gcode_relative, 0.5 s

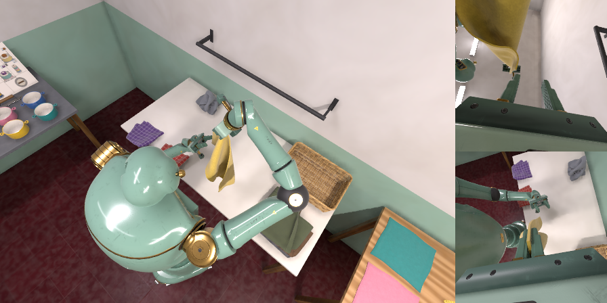R 374 -7 589, 1 47 -88, 100 0 1, 4. L 437 113 326, 13 -67 73, 99 14 -5, 45. Base. Camera -21 -326 1288, 43 29 -86, 64 -77 6

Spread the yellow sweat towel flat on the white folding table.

T1 G91 G1 X0.0 Y0.0 Z0.0 A0.0 B0.0 C0.0 S5.4
T2 G91 G1 X-26.5 Y9.2 Z3.7 A-2.7 B-6.6 C-7.6 S44.8
